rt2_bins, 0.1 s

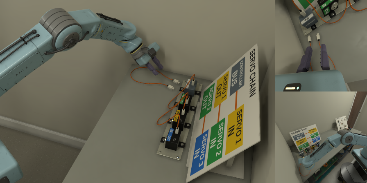R 776 -91 85, 27 -65 -71, -96 -20 -18, 25. Camera 96 -732 855, 49 54 -69, 74 -68 -1

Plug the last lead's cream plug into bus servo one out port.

0 131 127 123 124 138 138 167
